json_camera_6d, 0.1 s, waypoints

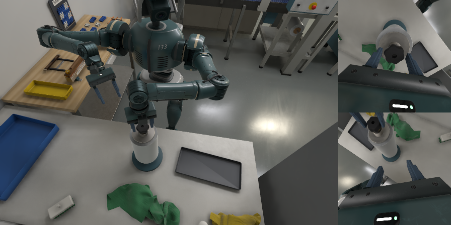R -257 -65 778, 32 88 35, -83 44 -35, 64. L -110 59 738, -4 60 80, 95 -23 21, 64. Base. Camera 938, 3 -60 -80
{"right": {"position": [-0.257, -0.065, 0.778], "rotation": [0.459, 0.175, -0.871, -0.827, 0.442, -0.347], "gripper": 0.064}, "left": {"position": [-0.110, 0.059, 0.738], "rotation": [-0.309, -0.765, 0.566, 0.950, -0.225, 0.214], "gripper": 0.064}, "base": [0.000, 0.000, 0.000]}

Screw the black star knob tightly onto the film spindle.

{"right": {"position": [-0.257, -0.066, 0.778], "rotation": [0.464, 0.176, -0.868, -0.828, 0.434, -0.355], "gripper": 0.064}, "left": {"position": [-0.110, 0.059, 0.738], "rotation": [-0.933, -0.309, 0.187, 0.358, -0.736, 0.574], "gripper": 0.064}, "base": [0.000, 0.000, 0.000]}
